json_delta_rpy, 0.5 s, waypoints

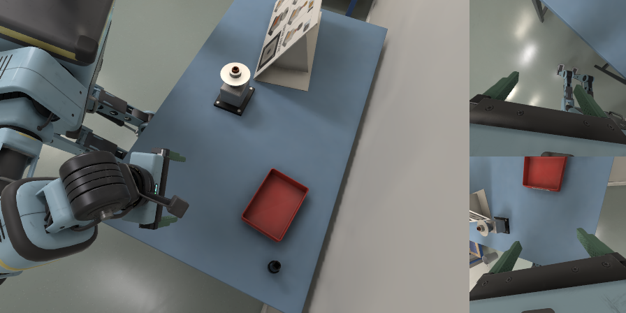R 409 -439 1082, 29 31 -90, -8 -93 -35, 110. L 301 384 1083, 0 0 -100, 0 -100 0, 110. Base. Camera 526 -622 1616, 0 44 -90, 100 3 2

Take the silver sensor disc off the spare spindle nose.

{"right": {"position": {"x": 72.7, "y": 160.4, "z": 33.5}, "rotation": {"roll": 6.8, "pitch": -16.5, "yaw": 27.2}}, "left": {"position": {"x": 0.0, "y": 0.1, "z": -0.1}}, "base": {"forward": -0.1, "left": -0.2, "turn_left": 0.0}}
